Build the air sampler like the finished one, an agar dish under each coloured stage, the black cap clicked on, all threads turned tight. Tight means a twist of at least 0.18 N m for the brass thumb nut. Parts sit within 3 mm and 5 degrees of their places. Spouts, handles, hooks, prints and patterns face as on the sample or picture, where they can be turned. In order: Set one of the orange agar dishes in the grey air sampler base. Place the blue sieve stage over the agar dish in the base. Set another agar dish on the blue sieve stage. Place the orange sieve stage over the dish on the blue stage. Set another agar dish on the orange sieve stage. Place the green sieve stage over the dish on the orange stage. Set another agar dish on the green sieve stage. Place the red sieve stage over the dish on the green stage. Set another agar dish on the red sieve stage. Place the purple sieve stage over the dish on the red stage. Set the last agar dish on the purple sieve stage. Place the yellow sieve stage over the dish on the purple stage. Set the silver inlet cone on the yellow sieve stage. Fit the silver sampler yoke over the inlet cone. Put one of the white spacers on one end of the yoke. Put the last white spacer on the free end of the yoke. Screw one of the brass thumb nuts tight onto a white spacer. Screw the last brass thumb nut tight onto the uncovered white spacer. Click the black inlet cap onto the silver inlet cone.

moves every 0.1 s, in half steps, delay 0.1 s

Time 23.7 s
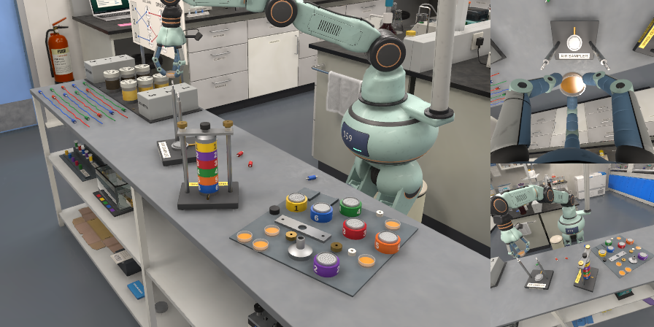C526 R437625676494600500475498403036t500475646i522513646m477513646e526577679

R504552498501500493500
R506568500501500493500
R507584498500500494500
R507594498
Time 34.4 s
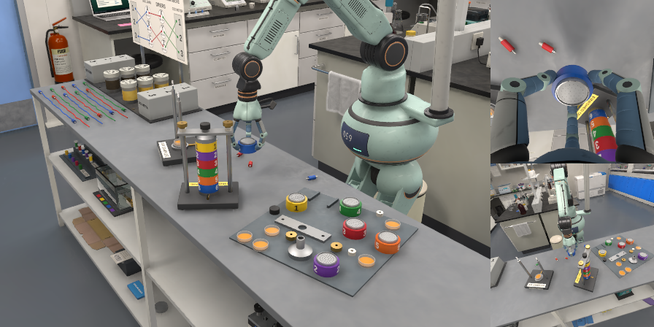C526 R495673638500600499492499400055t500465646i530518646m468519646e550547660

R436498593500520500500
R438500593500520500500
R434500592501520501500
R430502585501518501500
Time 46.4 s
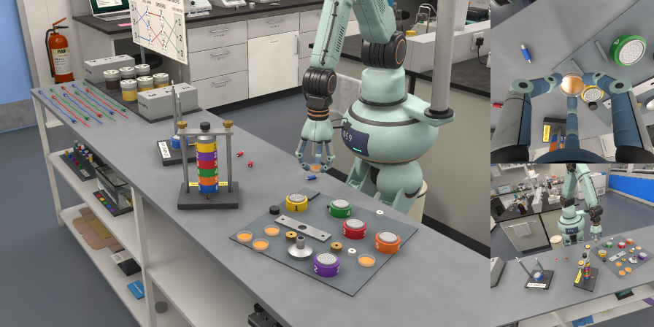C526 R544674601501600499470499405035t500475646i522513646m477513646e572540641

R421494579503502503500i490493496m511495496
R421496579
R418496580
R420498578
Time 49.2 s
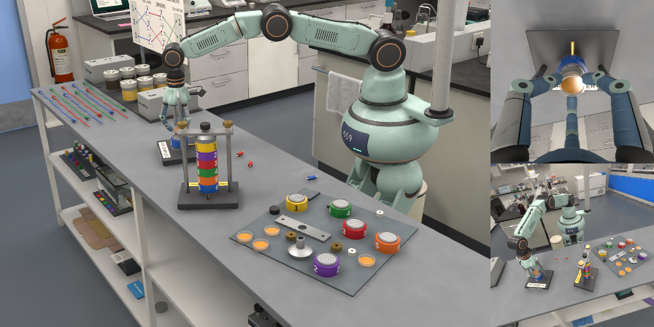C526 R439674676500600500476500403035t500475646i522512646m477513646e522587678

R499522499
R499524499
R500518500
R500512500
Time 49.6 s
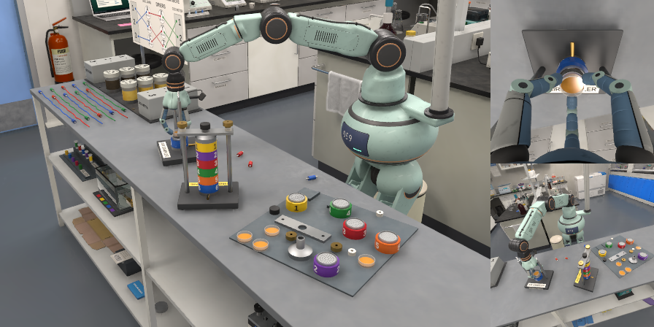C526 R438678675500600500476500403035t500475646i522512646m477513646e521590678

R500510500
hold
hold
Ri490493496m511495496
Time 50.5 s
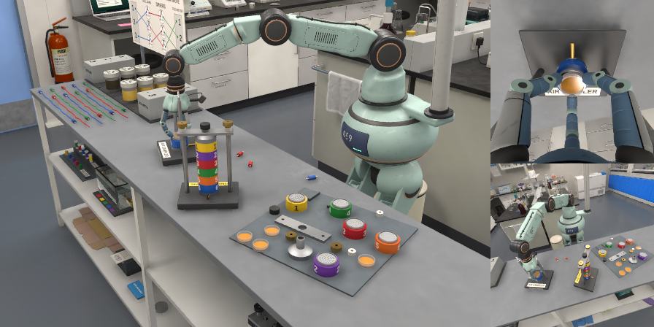C526 R438680675500600500476500403037t500474646i523513646m476513646e521591678

Rt500495500i504502500m496502500
Ri503502500
Rt500497500i503502500
Rm499501500
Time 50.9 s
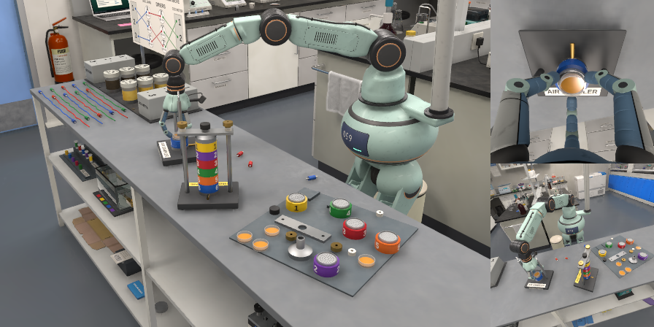C526 R438680675500600500476500403047t500469646i527516646m472515646e521591678

Rt500497500i503502500m498502500
R500496500
R500492500
R503484500
R507480501
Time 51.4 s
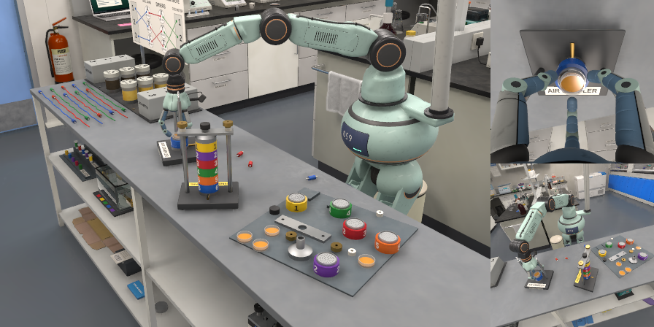C526 R439679675500600500476500403051t500466646i529517646m471517647e521590678

R518478501500502500500
R534480502499504499500
R557476498499508499500
R578472496500510500500
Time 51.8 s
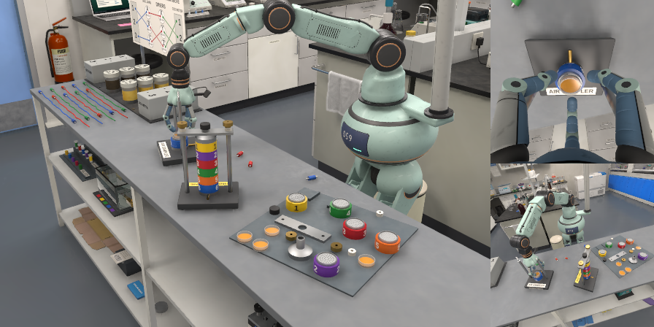C526 R444674676500600499474499404052t500466646i529517646m471517647e524582678

R593470488500510500500
R601474479501510499500
R601480465
R594484451500504497500
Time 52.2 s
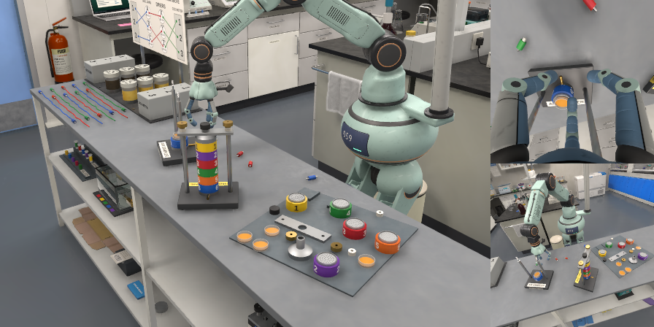C526 R467668671499600500466500406052t500466646i529517646m471517647e539555675

R585492434500500497500
R578498422t500494500i505503500m495503500
R569504414499496499500t500490500i509505500m491505500
R563506411499494499500
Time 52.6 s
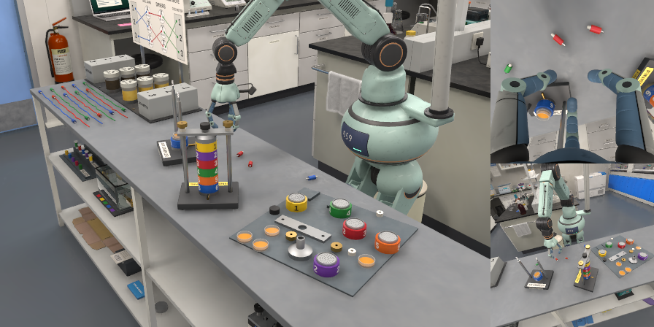C526 R485667654499600500467500406061t500461647i533519647m467519647e548546667

R560506411499492499500
R563506411499492499500
R566504411499494499500
R568504415499496499500
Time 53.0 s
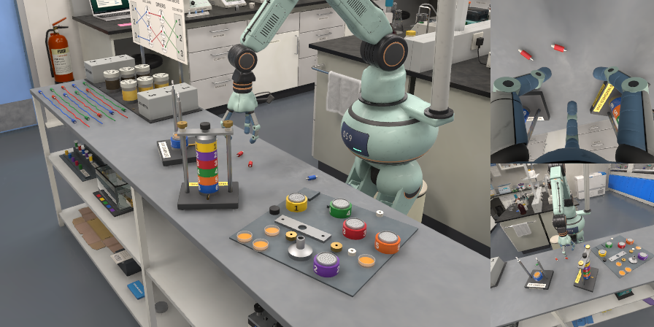C526 R499668635499600500472500404071t500457646i538522646m462522646e554543658

R570504415499496499500
R570502418499496499500
R572500417500496500500
R570502415500494500500
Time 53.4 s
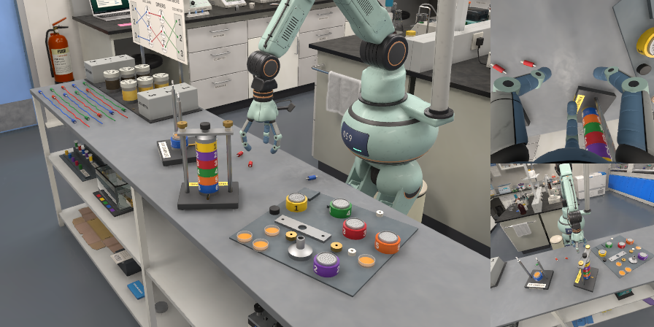C526 R514669617499600500475500403071t500456646i538522646m462522646e562541649

R569504414499494499500
R566504417499496499500
R569506414499496499500
R569506414499496499500
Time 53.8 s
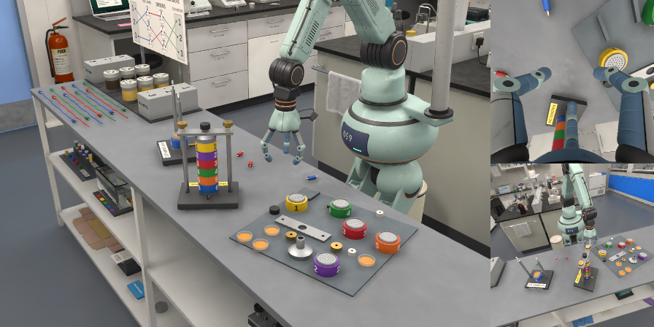C526 R529670598499600500478500402071t500456646i538522646m462522646e568542640

R569506414499496499500
R569506414499496499500
R569504414499496499500
R569500417499496499500
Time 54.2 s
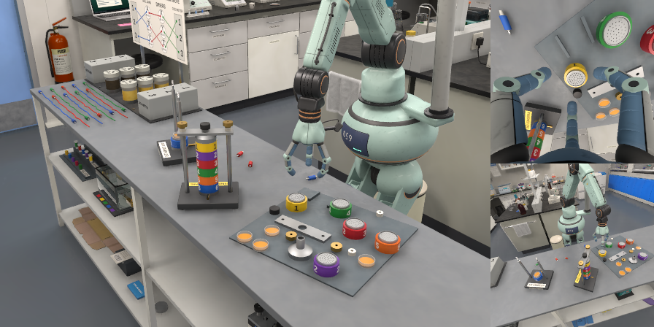C526 R544671579499600500481500402072t500456646i538522646m462522646e574545630

R569502417
R570504415499496499500
R570510415
R569516417
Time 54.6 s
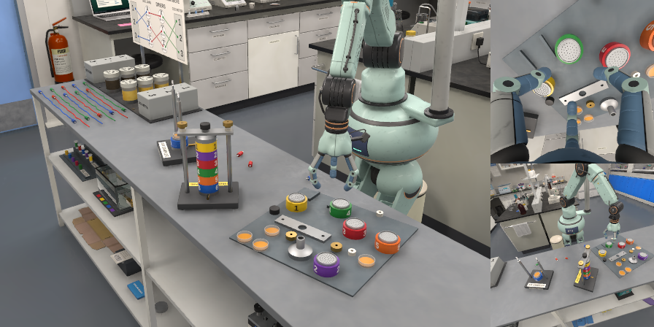C526 R558672563500600500484500401072t500456646i538522646m462522646e580549623

R566522417499496499500
R566528417
R566532420
R564534423499498501500
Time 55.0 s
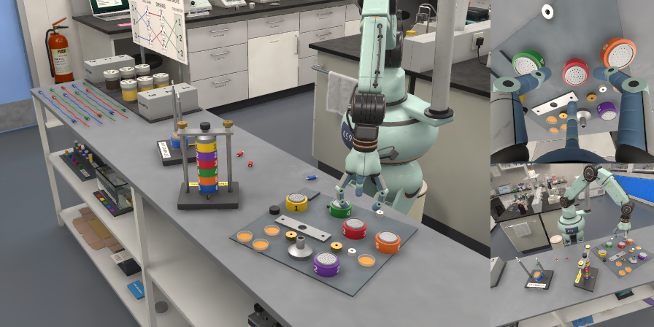C526 R574678542500600500485500401072t500456646i538522646m462522646e589561608

R557532430499496501500
R549530442
R535524456499498499500
R522516474
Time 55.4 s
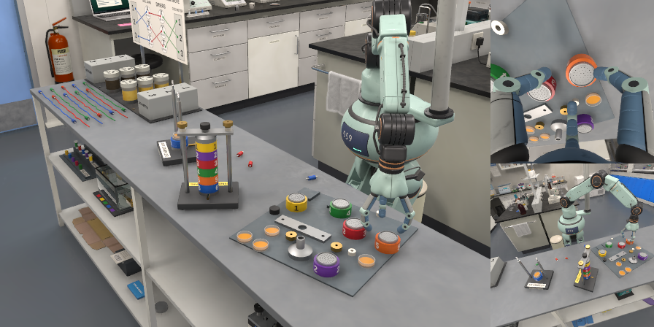C526 R585684529500600501488501401072t500456646i538522646m462522646e595573600

R509508487
R503504497
hold
hold
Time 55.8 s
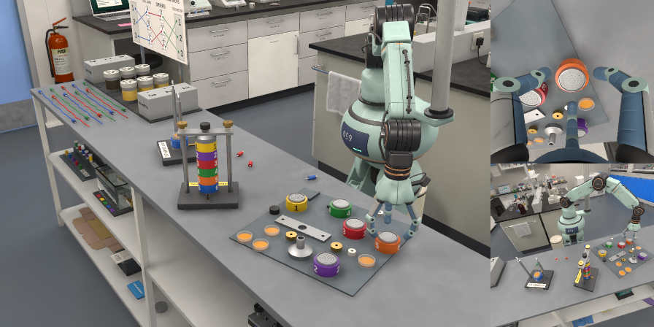C526 R586686528500600500488500401072t500456646i538522646m462522646e595575599

R497520500
R497540500
R497540500500498500500
R500528500t500505500i496498500m504498500
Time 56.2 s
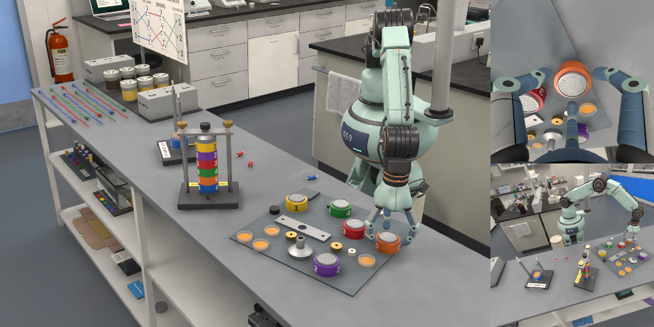C526 R586692528500600500488500401072t500456646i538522646m462522646e595579598

R500514500
R500508500t500505500i496498500m504498500
R500504500t500505500i496498500m504498500
R500502500t500505500i496497500m504498500
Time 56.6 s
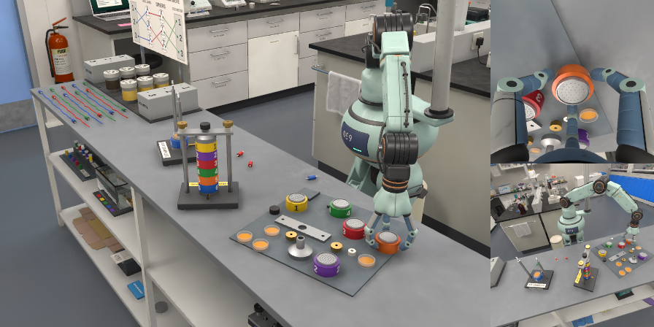C526 R586694528500600500489500401061t500462647i534520646m466520647e595581597

Rt500505500i496497500m504498500
Rt500499500i496497500m500499500
Rt500504499i495497499m505497499
Rt500508498i490495497m511494497
Rt500513496i486493495m516492495
Rm515492495
R500496500t500511497i487492496
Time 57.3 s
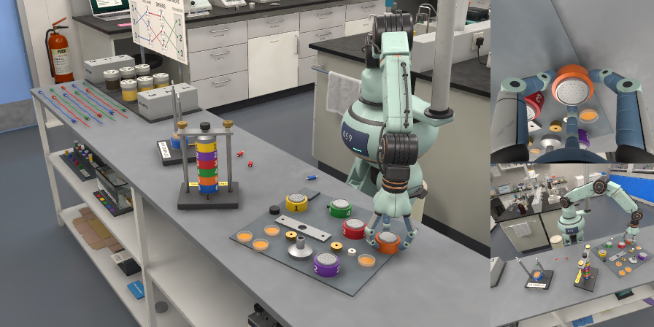C526 R586694528500600500489500401055t500466646i531518646m468518646e595581597

R499484501
R495466506
R485448519
R473434535500502500500
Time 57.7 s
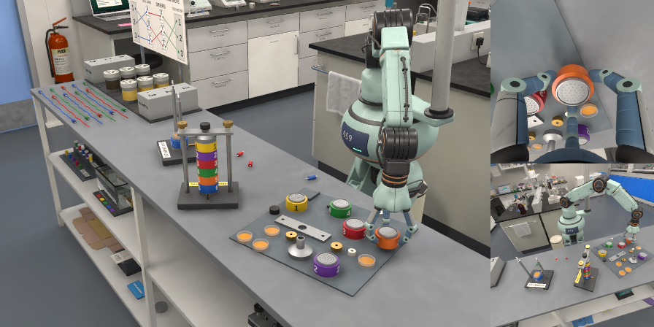C526 R584687529500600500489500401055t500466646i531518646m469518646e594575600

R458438554
R446446570
R439458577500502500500
R437466580
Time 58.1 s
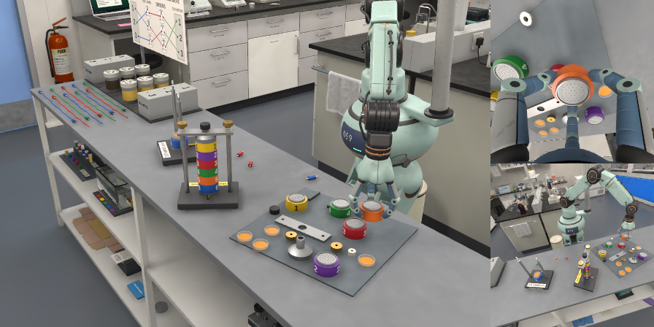C526 R573676544500600499487499401055t500466646i531517646m469518646e588559610

R435476582503502500500
R434482583503502500500i486493496m513491496
R434488583
R432492585501502501500
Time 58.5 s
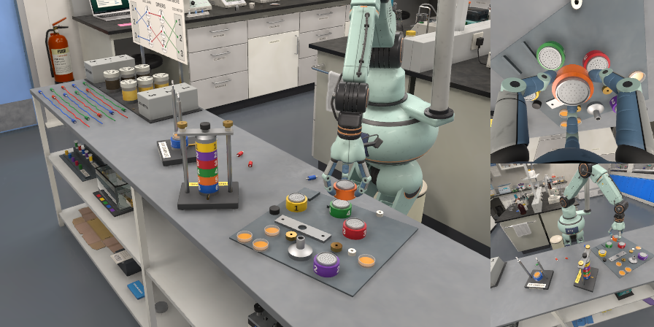C526 R559672562500600499486499401055t500466646i531518646m468518646e581550621

R432496582
R431496583501502499500
R432496582501504499500
R430494582501504501500
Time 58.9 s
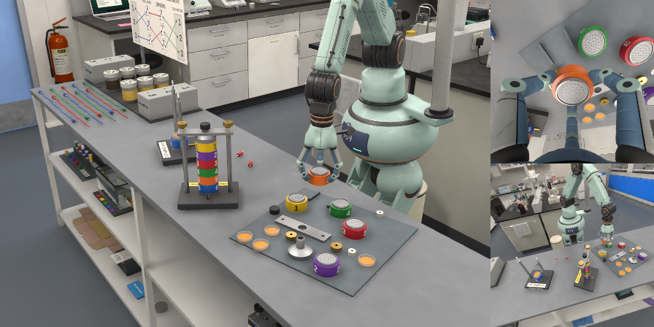C526 R546671578501600499484500401055t500466646i531518646m468518646e576546629

R432494582
R434494583501502501500
R434494583501504501500
R432494585501504501500
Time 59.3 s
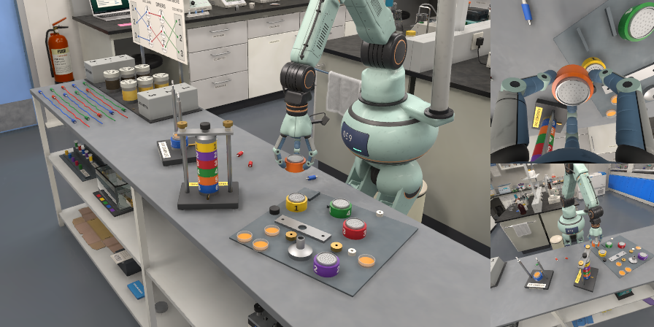C526 R529670598500600499482500402055t500466646i531518646m468518646e568542641

R432496585501504501500
R434496583501504501500
R431496583501504501500
R430496582500506500500
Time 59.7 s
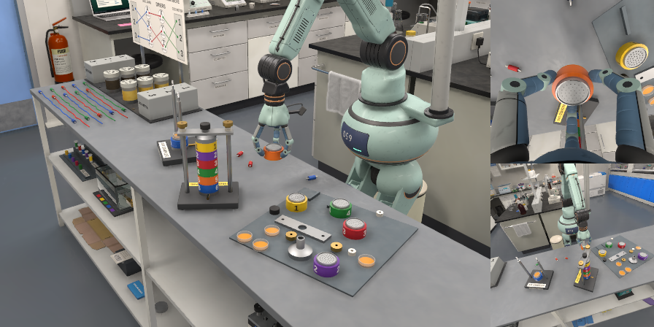C526 R514669617500600499479499402055t500466646i531518646m468518646e562541650

R431496580m514493496
R430496582501504501500
R432496582503506500500
R432496585503506500500
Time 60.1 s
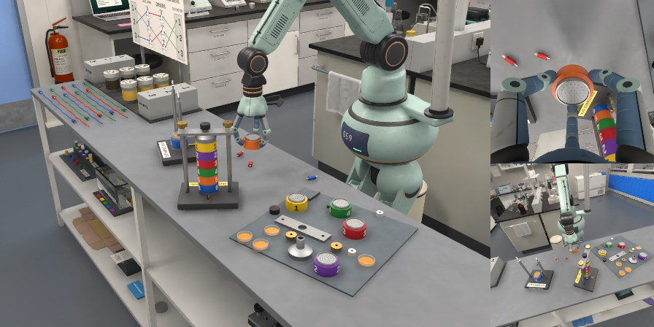C526 R499668635501600499475499403055t500466646i531518646m468518646e555543658

R435496587501508501500
R438496587501508501500
R441494587501508501500
R437496589501508501500
